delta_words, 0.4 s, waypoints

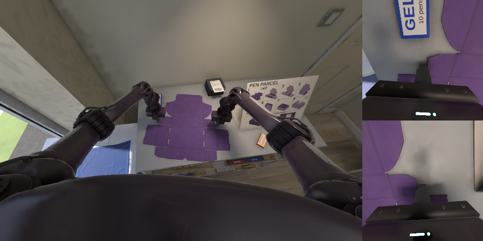R 236 742 418, 0 100 0, 100 0 -8, 0. L -152 742 449, 0 100 -1, 100 0 -8, 0. Base. Camera 1536, 0 86 52, 100 0 0

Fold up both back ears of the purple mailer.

R left 18 up 21 away 2 ccw 1 open 1 L right 17 up 20 near 2 tipaway 0 B500500500
